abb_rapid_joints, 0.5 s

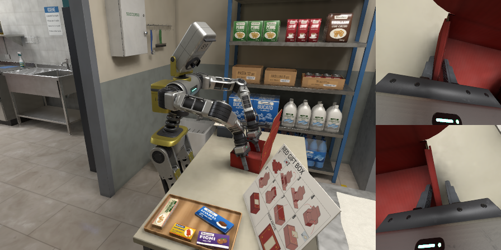R joints 90 21 -124 102 58 -67 103, 452 -114 27, 35 -18 -92, -16 -98 13, 33. L joints 83 32 -113 98 59 -55 69, 490 116 31, 34 -7 -94, -19 -98 1, 22. Torso joints 440. Base. Camera 542 -1262 700, -32 87 -36, 94 35 0
T_ROB_R: MoveAbsJ [89.5,20.5,-124.2,101.7,58.3,-67.4,102.9], vmax, fine, tool0;
T_ROB_R: g_MoveTo 33.4;
T_ROB_L: MoveAbsJ [83.1,32.3,-113.0,97.8,58.9,-55.0,68.7], vmax, fine, tool0;
T_ROB_L: g_MoveTo 22.2;
Set_torso [439.5];
Set_base [0.0,0.0,0.0];

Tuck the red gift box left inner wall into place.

T_ROB_R: MoveAbsJ [87.9,19.9,-124.9,100.2,56.5,-67.0,103.7], vmax, fine, tool0;
T_ROB_R: g_MoveTo 33.2;
T_ROB_L: MoveAbsJ [83.1,32.2,-113.0,96.8,59.7,-55.3,67.9], vmax, fine, tool0;
T_ROB_L: g_MoveTo 21.6;
Set_base [-0.1,-0.1,0.0];
